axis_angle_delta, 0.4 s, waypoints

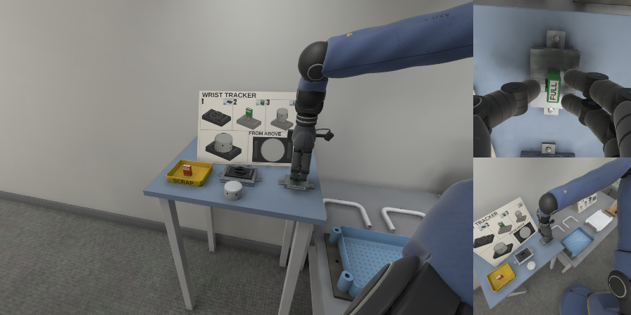R 469 -579 933, 0 0 -100, -64 77 0, 24, tips 0 -24 177, 15 22 179, -15 22 178. Head -37 30. Camera 125 -62 1329, 70 -52 -50, -60 -80 0

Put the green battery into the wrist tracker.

position: 0.0 0.0 0.0; rotation: 0.97 -0.22 0.03 0.5; gripper: 0.0; thumb: 0.0 0.8 0.0; index: 0.0 -1.0 0.0; middle: 0.0 -1.0 0.0
